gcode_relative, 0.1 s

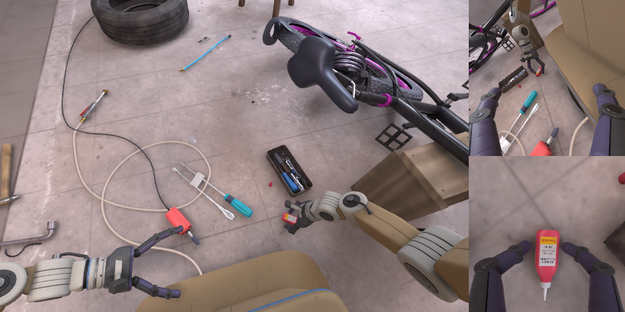R 358 -277 17, 18 23 -96, 79 -61 0, 43, tips 0 -31 146, 0 29 147. L 293 103 266, -8 -90 -42, -88 27 -40, 126, tips 0 75 146, 0 -74 147. Camera 209 -18 852, 48 -14 -86, -27 -96 0

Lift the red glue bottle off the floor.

T1 G91 G1 X0.0 Y0.0 Z0.0 A0.0 B0.0 C0.0 S37.2
T1 M100 (thumb) 0.0 5.1 0.4
T1 M100 (index) 0.0 -4.6 -0.4
